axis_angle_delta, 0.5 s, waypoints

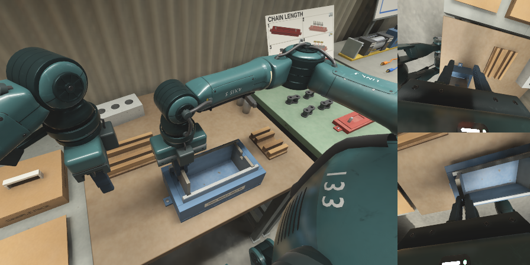R 369 103 144, 0 0 -100, -7 -100 0, 8. L 376 259 230, 0 1 -100, 100 -7 0, 44. Base. Camera 107 212 572, 59 -36 -72, -50 -87 2

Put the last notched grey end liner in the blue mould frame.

right position: 0.0 0.0 -5.4; rotation: 0.83 0.27 0.49 0.1; gripper: 0.0
left position: 0.0 0.0 0.0
base: 0.0 0.0 0.0
